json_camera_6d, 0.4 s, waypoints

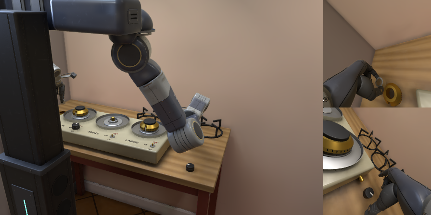R 122 131 1232, -3 93 37, -15 -37 92, 72, tips 15 -12 123, 15 106 124, 7 44 74, -10 40 66, -21 39 60. L -589 -47 1497, -4 92 38, 23 38 -90, 13, tips 15 -26 124, 15 -65 125, 6 -44 66, -10 -40 58, -21 -40 53. Base. Camera 637, 3 -93 -37
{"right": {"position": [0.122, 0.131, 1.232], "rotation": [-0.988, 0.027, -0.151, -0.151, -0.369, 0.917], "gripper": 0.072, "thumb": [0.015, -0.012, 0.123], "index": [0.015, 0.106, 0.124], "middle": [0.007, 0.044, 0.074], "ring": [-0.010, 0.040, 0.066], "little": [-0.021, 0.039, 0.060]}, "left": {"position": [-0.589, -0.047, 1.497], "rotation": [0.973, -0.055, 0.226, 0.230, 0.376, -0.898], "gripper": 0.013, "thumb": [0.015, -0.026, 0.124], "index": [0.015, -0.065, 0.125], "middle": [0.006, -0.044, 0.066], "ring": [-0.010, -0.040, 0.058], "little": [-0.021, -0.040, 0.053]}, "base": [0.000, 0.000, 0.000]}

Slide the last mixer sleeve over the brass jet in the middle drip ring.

{"right": {"position": [0.123, 0.130, 1.232], "rotation": [-0.988, 0.027, -0.151, -0.151, -0.368, 0.917], "gripper": 0.072, "thumb": [0.015, -0.012, 0.123], "index": [0.015, 0.106, 0.124], "middle": [0.007, 0.044, 0.074], "ring": [-0.010, 0.040, 0.066], "little": [-0.021, 0.039, 0.059]}, "left": {"position": [-0.510, -0.048, 1.439], "rotation": [0.999, 0.027, 0.017, 0.005, 0.370, -0.929], "gripper": 0.000, "thumb": [0.015, -0.036, 0.122], "index": [0.016, -0.055, 0.123], "middle": [0.006, -0.045, 0.063], "ring": [-0.011, -0.042, 0.056], "little": [-0.021, -0.041, 0.051]}, "base": [0.000, 0.000, 0.000]}
